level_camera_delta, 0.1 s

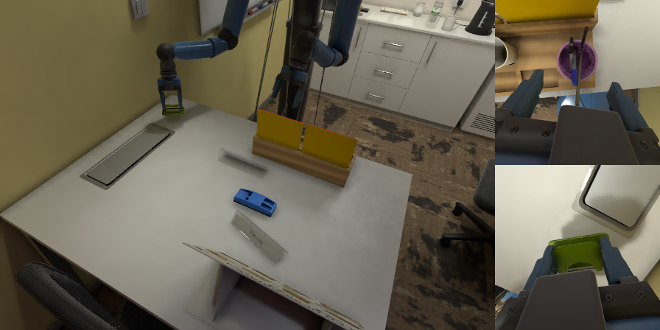R -309 734 1153, 4 96 -29, -99 0 -16, 63. L 169 623 1048, -25 93 -28, -73 0 68, 94. Base. Camera 1144, 2 68 73, 100 -3 0

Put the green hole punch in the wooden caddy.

R549470508499510500490 L501500500 B500500500
